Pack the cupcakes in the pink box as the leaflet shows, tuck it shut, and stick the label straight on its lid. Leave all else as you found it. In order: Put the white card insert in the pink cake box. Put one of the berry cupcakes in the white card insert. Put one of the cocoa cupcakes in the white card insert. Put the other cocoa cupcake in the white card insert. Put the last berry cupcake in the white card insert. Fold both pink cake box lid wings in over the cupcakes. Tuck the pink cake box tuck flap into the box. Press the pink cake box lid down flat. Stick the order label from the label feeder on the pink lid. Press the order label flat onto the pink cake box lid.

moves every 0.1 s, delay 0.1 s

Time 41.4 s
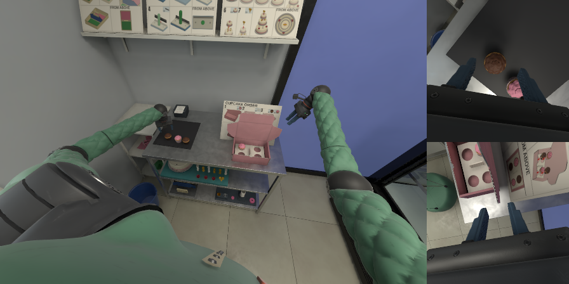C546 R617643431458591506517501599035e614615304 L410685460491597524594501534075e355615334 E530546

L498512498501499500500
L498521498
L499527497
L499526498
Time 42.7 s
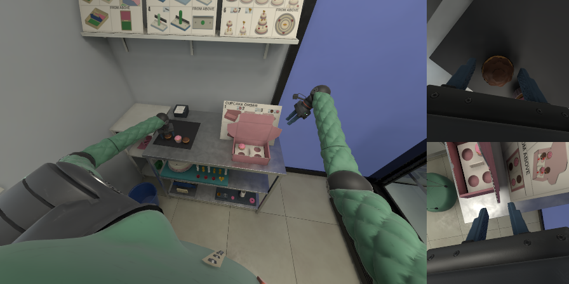C546 R617643431458591506517501599035e614615304 L409701459491597525594499535057e359623333 E530546

hold
hold
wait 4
L500497499
hold
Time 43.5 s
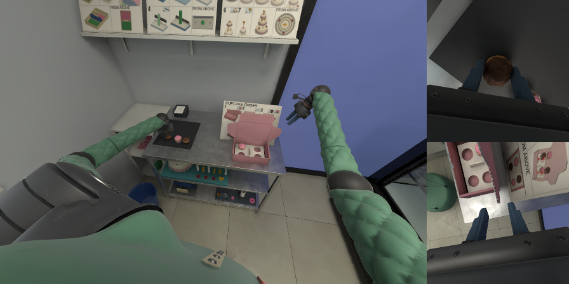C546 R617643431458591506517501599035e614615304 L410701459491597525594499535047e359623333 E530546

hold
hold
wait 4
L501486498
L503473498500501501500
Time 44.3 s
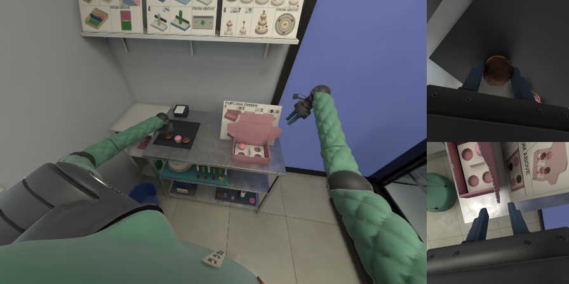C546 R617643431458591506517501599035e614615304 L410700459491597525594499535047e359622333 E530546

L511462496500503501500e500489510
L521459492500505500500
L533461489500505500500
L543467487500506500500
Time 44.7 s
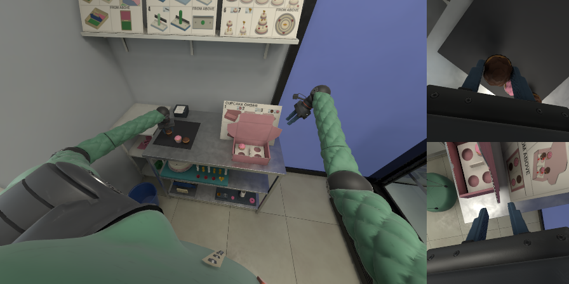C546 R617643431458591506517501599035e614615304 L418685457492596525596500530047e356616335 E530546

L551476487500506500500
L553482488500506501500
L554488487500506501500
L556491486500506500500
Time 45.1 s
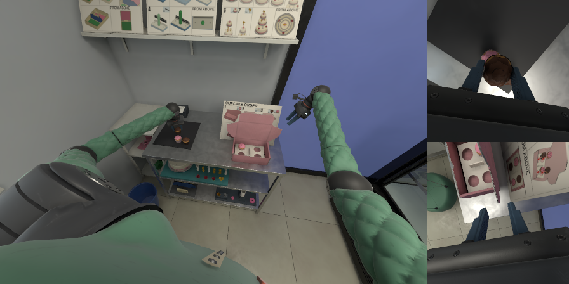C546 R617643431458591506517501599035e613615304 L440677452493596526598501521047e363620339 E530546

L555495486500506500500
L557496486500506500500
L557497487500506500500
L557498486500506500500e540519517
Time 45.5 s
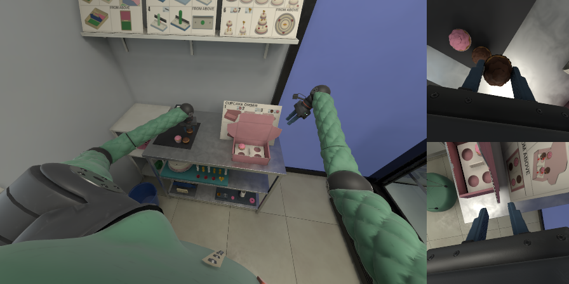C546 R617643431458591506517501599035e613615304 L463676447495596526599501512047e374628344 E530546

L556499486500506501500e540517517
L556499486500506500500
L557499486500506500500
L557497486500506500500
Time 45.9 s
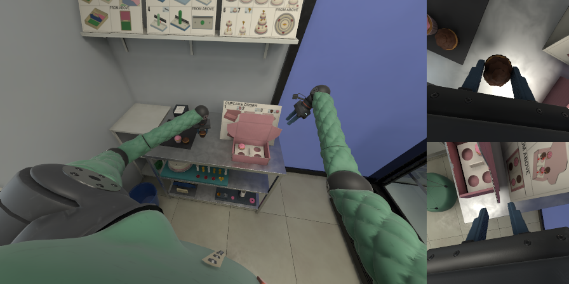C546 R616643431458591506517501599035e613615304 L487677442497596526600502504047e389635349 E530546

L554496486500506500500
L556496484500506500500
L556495484500506501500
L556494484500506501500
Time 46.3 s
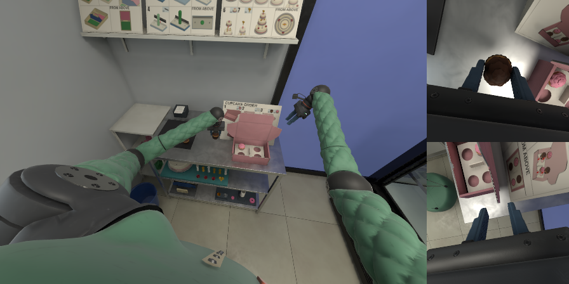C546 R616643431458591506517501599035e613615304 L506676437498596526600503496047e400639352 E530546

L556492486500506500500e547505514
L555492487500506500500
L554494488500506500500
L557496488500506500500
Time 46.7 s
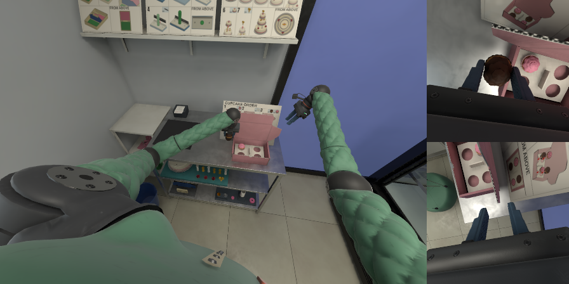C546 R616643431458591506517501599035e612615304 L533674431500597526599504486047e422643357 E530546

L556498491500506500500
L556501493500506500500
L558505494501506500500
L557508495501506500500e555496506
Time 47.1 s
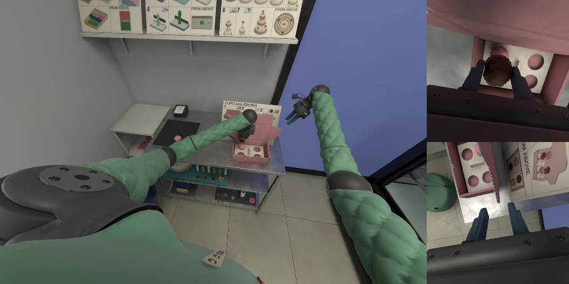C546 R615643431458591506517501599035e612615304 L556675428502597526597504478047e442644360 E530546

L553514496500506500500e552495504
L549519497500506500500
L538525497500505500500
L527528498501504500500
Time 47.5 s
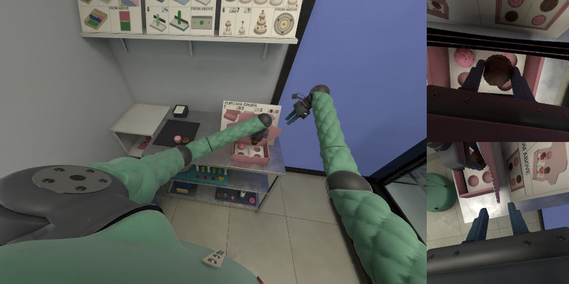C546 R615643431458591506517501599035e611615304 L576684427503597525595505470047e459643360 E530546

L513527499501503500500
L504524498
L500515498
hold
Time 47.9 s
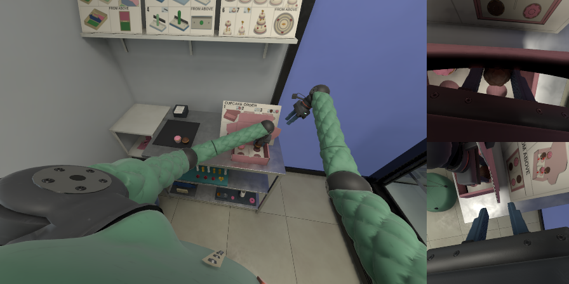C546 R615643431458591506517501599035e611615304 L580694427504596526594505467047e463645357 E530546

hold
hold
hold
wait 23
L501504498
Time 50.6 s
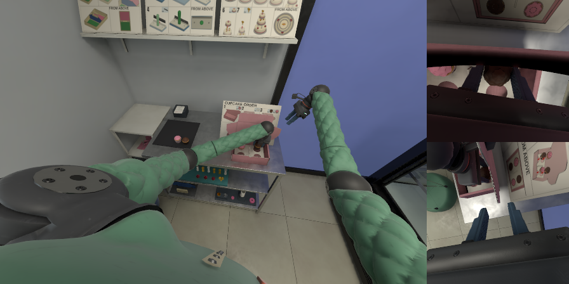C546 R615643431458591506517501599035e611615304 L580694427504596526594505467047e463645357 E530546

L502509498
L502511498500499500500
L501507499500498499500
L499504499500495498500
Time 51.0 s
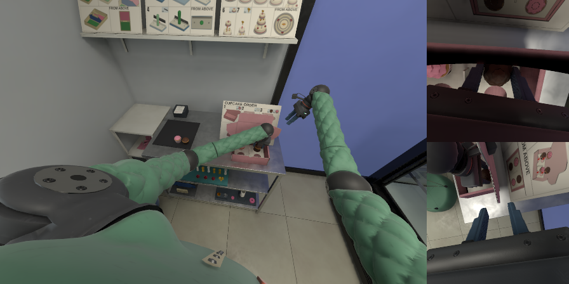C546 R615643431458591506517501599035e611615304 L580698427504597526595504469047e464646356 E530546

L499502499500492498500
L500501499500490497500
L500502498500488497500
L499503498499488497500e512501497
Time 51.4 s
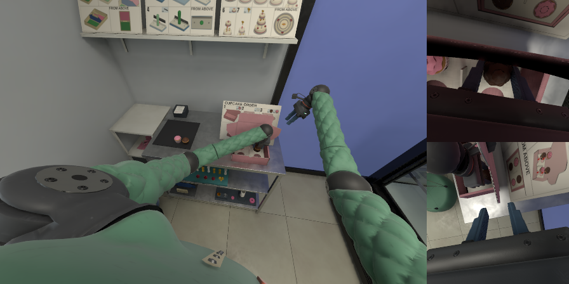C546 R615643431458591506517501599035e612615304 L580700427504596526598500482047e465648354 E530546

L500504498499488497500
L499503500500487497500
L500504499500488497518
L499501499500492498500
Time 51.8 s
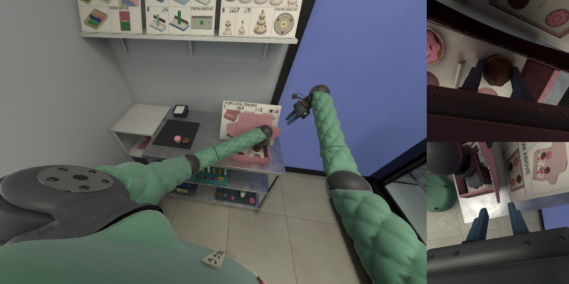C546 R615643431458591506517501599035e611615304 L580702427504597526600496500050e466650351 E530546

hold
hold
L500497499
L500488499
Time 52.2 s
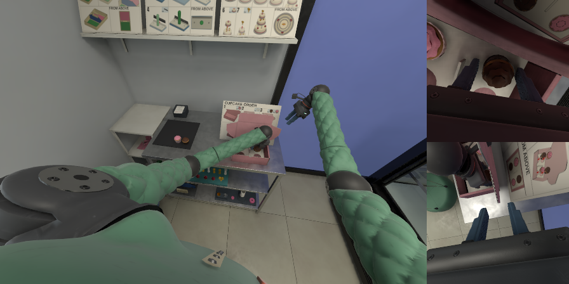C546 R615643431458591506517501599035e611615304 L580702427504597526600495503065e466651351 E530546

L500477499
L500471499
L500473499
L500483499
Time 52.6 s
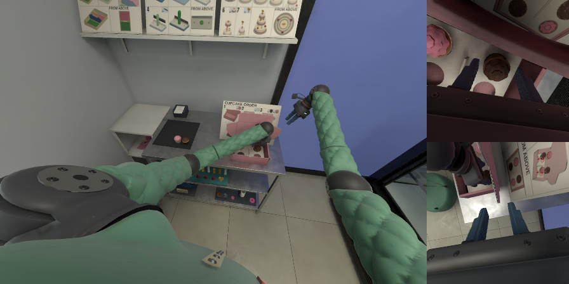C546 R615643431458591506517501599035e611615304 L580693427504597526600495503065e465649353 E530546

hold
hold
hold
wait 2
L500501498507498502500
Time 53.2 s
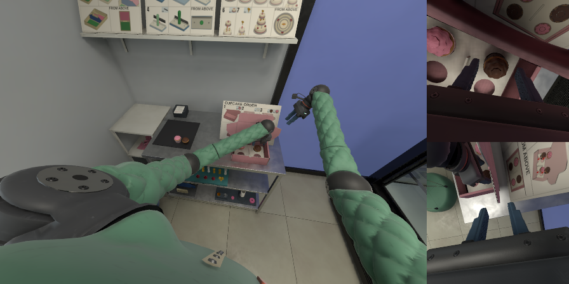C546 R615643431458591506517501599035e611615304 L580691427504597526600495503065e465649353 E530546

L500505498514496504500e505500499
L500510497517496504500e506501498
L500513498515496503500
L500518498509497502500
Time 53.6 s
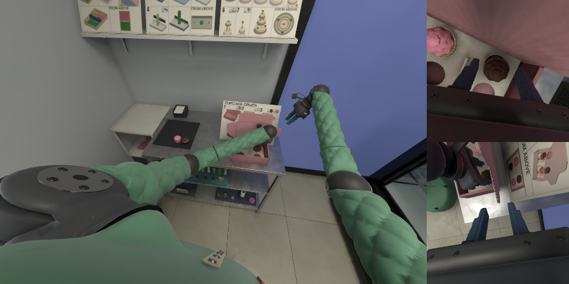C546 R615643431458591506517501599035e611615304 L579695427498590543600499508065e464651351 E530546

L500519499
L500512499
hold
hold
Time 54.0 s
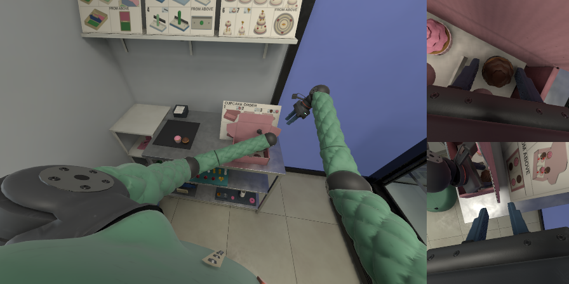C546 R615643431458591506517501599035e611615304 L579702427496588548600500509065e465652350 E530546

L499498499500500500482
hold
L500498499
hold
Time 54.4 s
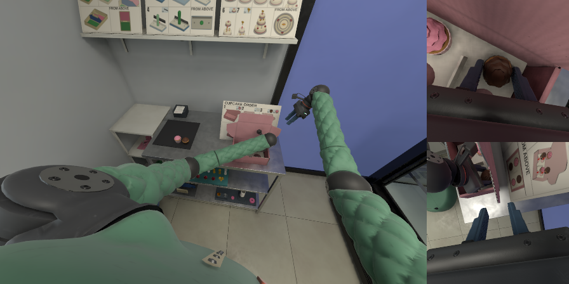C546 R615643431458591506517501599035e611615304 L579702427496588547600500509047e465652350 E530546

L500497499499500500500
L500495499494500500500
L500493500488500499500
L500491500484500498500
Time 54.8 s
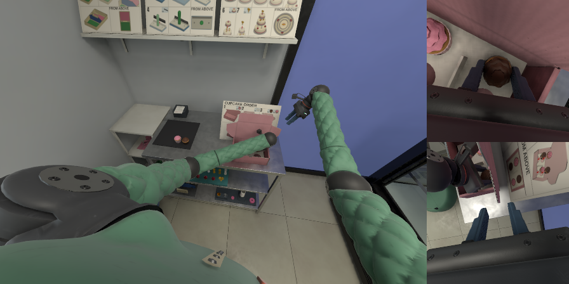C546 R615643431458591506517501599035e611615304 L580701427496591542600500509047e467651350 E530546

L500491499485500498500
L501493499491502499500
L500497499496504500500
L499500499499508500500
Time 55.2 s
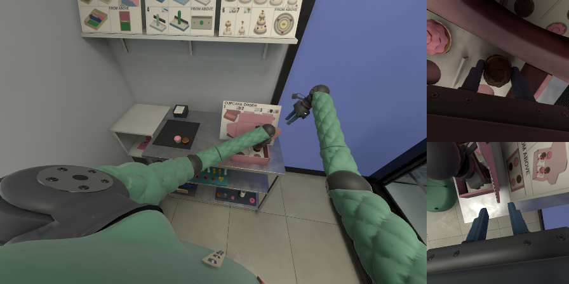C546 R615643431458591506517501599035e611615304 L580699427498597526600500508047e469649352 E530546

L499501499500512500500
L500502499501516500500e499493508
L501502499501518500500
L500502500500519500500
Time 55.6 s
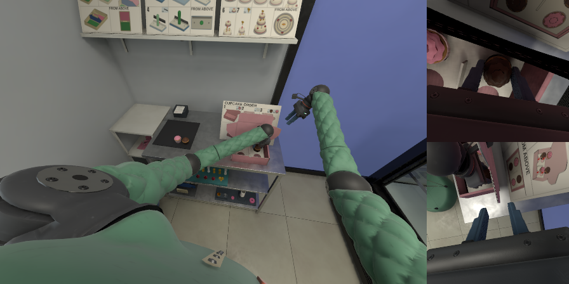C546 R615643431458591506517501599035e611615304 L580700428503596526599500489047e464648354 E530546

L501504498500520500500
L500504498500520500500
L500505498500518500518
L500503499500512500500
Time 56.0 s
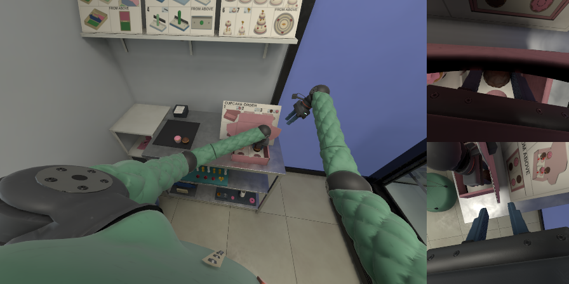C546 R615643431458591506517501599035e611615304 L580702427510597524592500461047e460647356 E530546

hold
hold
L500496498
L500487498
